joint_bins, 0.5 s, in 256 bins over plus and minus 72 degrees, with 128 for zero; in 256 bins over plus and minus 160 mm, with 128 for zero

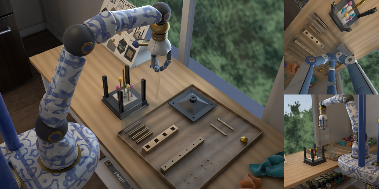R joints 12 19 14 82 -3 78 -18, 534 -7 310, 2 2 -100, 94 34 3, 1, tips 0 -9 146, 7 2 146, -8 5 147. Torso joints 578. Base. Camera -152 -791 1135, 45 58 -68, 79 -61 0

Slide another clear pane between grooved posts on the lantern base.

119 131 137 120 125 132 111 0 128 128 128 128 128 128 128 128 128 128 128 128 128
